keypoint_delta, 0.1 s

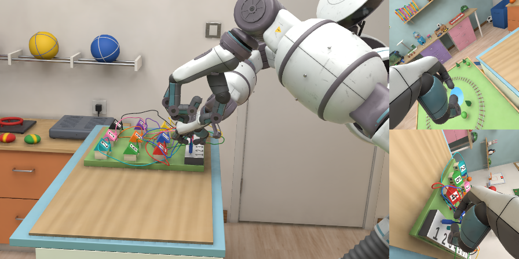R 15 581 1788, 12 77 63, -98 0 18, 5, tips 24 40 133, 27 77 136, 8 54 93. L 11 282 987, 0 100 0, 100 0 -9, 7, tips 24 -38 133, 26 -78 135, 8 -54 93. Base. Camera 688, 1 28 96, 100 -5 0

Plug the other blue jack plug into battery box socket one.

R499500505497500501505500499t500501500i500498500m500500500 L500500500505500500496500501t500500500i500500500m500500500
